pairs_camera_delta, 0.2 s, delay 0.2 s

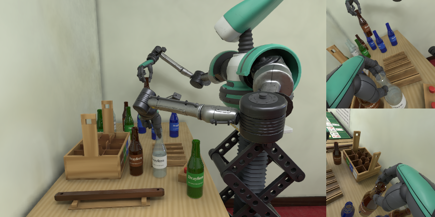R -98 -168 1266, 10 99 -10, -81 2 -59, 21, tips 15 29 124, 24 65 125, 6 65 125, -10 43 56, -22 41 51. L -18 95 837, 21 86 46, 16 44 -88, 21, tips 15 -30 124, 24 -66 125, 6 -64 124, -10 -40 63, -21 -40 58. Base. Camera 1238, -1 -98 -21

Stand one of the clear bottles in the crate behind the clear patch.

R: position x=-50 y=-4 z=-86 rotation rx=-0.2 ry=+4.3 rz=+1.5 grip=-15 thumb thumb_x=+2 thumb_y=+23 thumb_z=-8 index index_x=-2 index_y=-10 index_z=-3 middle middle_x=+0 middle_y=-11 middle_z=-4 ring ring_x=+0 ring_y=+0 ring_z=+0 little little_x=+0 little_y=+0 little_z=+0 | L: position x=+0 y=-16 z=-4 rotation rx=+0.1 ry=+0.0 rz=+0.0 grip=-15 thumb thumb_x=+2 thumb_y=-23 thumb_z=-8 index index_x=-2 index_y=+15 index_z=-4 middle middle_x=+0 middle_y=+10 middle_z=-4 ring ring_x=+0 ring_y=+0 ring_z=-3 little little_x=+1 little_y=-1 little_z=-3 | base forward=+0 left=+0 turn_left=+0.0
